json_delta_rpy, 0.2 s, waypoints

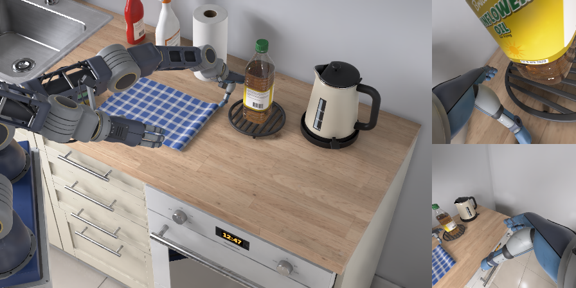R 553 -59 1307, 37 65 -66, 84 -54 -8, 81, tips 13 -10 103, 18 89 104, 3 90 105, -11 90 102. L 923 403 928, 11 -20 -97, -93 -35 -3, 81, tips 12 31 89, 18 -110 89, 3 -111 91, -11 -111 88. Camera 449 -1115 2290, 18 69 -70, 97 -24 1

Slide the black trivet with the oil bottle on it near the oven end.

{"right": {"position": {"x": 0.1, "y": 0.0, "z": 0.1}, "rotation": {"roll": 0.0, "pitch": -0.1, "yaw": 0.0}}, "left": {"position": {"x": 1.7, "y": -4.0, "z": -16.4}, "rotation": {"roll": 0.5, "pitch": -0.1, "yaw": 0.0}, "thumb": {"thumb_x": 0.0, "thumb_y": 0.2, "thumb_z": -0.2}, "index": {"index_x": -0.1, "index_y": 0.0, "index_z": -0.1}, "middle": {"middle_x": 0.1, "middle_y": -0.2, "middle_z": -0.7}, "ring": {"ring_x": 0.1, "ring_y": 0.0, "ring_z": -0.1}}}
